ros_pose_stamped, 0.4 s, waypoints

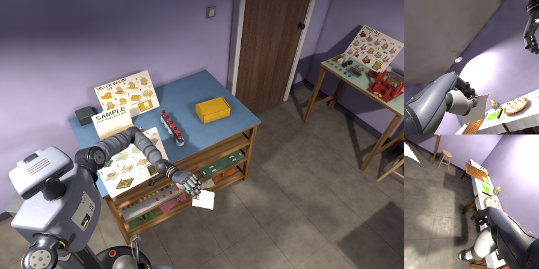R 497 -202 1286, 0 0 -100, 98 18 0, 80, tips 15 -1 125, 21 95 126, 4 94 125, -13 95 122, -28 95 107. L 547 158 1274, 73 -50 -47, -39 27 -88, 0, tips 15 -40 123, 21 -51 125, 5 -52 124, -12 -49 121, -28 -49 109. Base. Camera 664 -493 2397, -9 67 -74, 99 13 0
right_pose: {position: {x: 0.4970, y: -0.2018, z: 1.2864}, orientation: {x: 0.642, y: 0.767, z: 0.001, w: 0.001}}
right_gripper: {position: 0.0801}
right_thumb: {thumb_x: 0.0149, thumb_y: -0.0007, thumb_z: 0.1246}
right_index: {index_x: 0.0210, index_y: 0.0946, index_z: 0.1258}
right_middle: {middle_x: 0.0042, middle_y: 0.0943, middle_z: 0.1254}
right_ring: {ring_x: -0.0126, ring_y: 0.0947, ring_z: 0.1216}
right_little: {little_x: -0.0278, little_y: 0.0955, little_z: 0.1068}
left_pose: {position: {x: 0.5467, y: 0.1580, z: 1.2736}, orientation: {x: -0.400, y: 0.759, z: -0.454, w: 0.241}}
left_gripper: {position: 0.0000}
left_thumb: {thumb_x: 0.0154, thumb_y: -0.0405, thumb_z: 0.1230}
left_index: {index_x: 0.0213, index_y: -0.0513, index_z: 0.1247}
left_middle: {middle_x: 0.0047, middle_y: -0.0522, middle_z: 0.1244}
left_ring: {ring_x: -0.0124, ring_y: -0.0488, ring_z: 0.1211}
left_little: {little_x: -0.0278, little_y: -0.0494, little_z: 0.1090}
base: {forward: 0.0000, left: 0.0000, turn_left: 0.000}

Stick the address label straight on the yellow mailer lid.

right_pose: {position: {x: 0.4973, y: -0.2016, z: 1.2862}, orientation: {x: 0.642, y: 0.767, z: 0.001, w: 0.001}}
right_gripper: {position: 0.0800}
right_thumb: {thumb_x: 0.0150, thumb_y: -0.0007, thumb_z: 0.1246}
right_index: {index_x: 0.0210, index_y: 0.0947, index_z: 0.1258}
right_ring: {ring_x: -0.0126, ring_y: 0.0949, ring_z: 0.1216}
right_little: {little_x: -0.0277, little_y: 0.0953, little_z: 0.1067}
left_pose: {position: {x: 0.5471, y: 0.1583, z: 1.2734}, orientation: {x: -0.400, y: 0.758, z: -0.455, w: 0.241}}
left_gripper: {position: 0.0003}
left_thumb: {thumb_x: 0.0180, thumb_y: -0.0496, thumb_z: 0.1200}
left_index: {index_x: 0.0205, index_y: -0.0443, index_z: 0.1218}
left_middle: {middle_x: 0.0048, middle_y: -0.0487, middle_z: 0.1227}
left_ring: {ring_x: -0.0124, ring_y: -0.0492, ring_z: 0.1211}
left_little: {little_x: -0.0279, little_y: -0.0494, little_z: 0.1090}
base: {forward: 0.1322, left: 0.0035, turn_left: 0.055}
